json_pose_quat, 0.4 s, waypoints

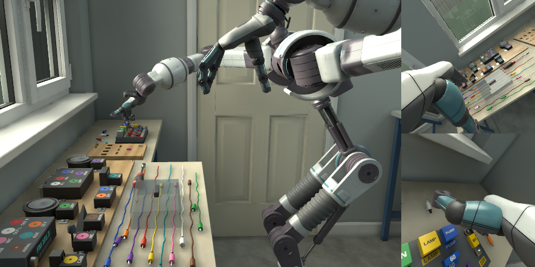R 800 -384 41, 0 -2 -100, 62 -79 2, 0, tips 116 60 78, 27 76 136, 9 54 93. L 362 582 370, 0 0 -100, -100 0 0, 119, tips 22 14 152, 30 -130 154, 6 -130 154. Base. Camera 445 1503 487, 0 -97 -25, -100 0 0
{"right": {"position": [0.800, -0.384, 0.041], "rotation": [0.011, 0.945, 0.326, -0.004], "gripper": 0.000, "thumb": [0.116, 0.060, 0.078], "index": [0.027, 0.076, 0.136], "middle": [0.009, 0.054, 0.093]}, "left": {"position": [0.362, 0.582, 0.370], "rotation": [0.002, 0.706, -0.709, 0.001], "gripper": 0.119, "thumb": [0.022, 0.014, 0.152], "index": [0.030, -0.130, 0.154], "middle": [0.006, -0.130, 0.154]}, "base": [0.000, 0.000, 0.000]}

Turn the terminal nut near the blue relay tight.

{"right": {"position": [0.804, -0.385, 0.042], "rotation": [0.009, 0.755, 0.656, 0.012], "index": [0.027, 0.076, 0.135]}, "left": {"position": [0.362, 0.582, 0.369]}}
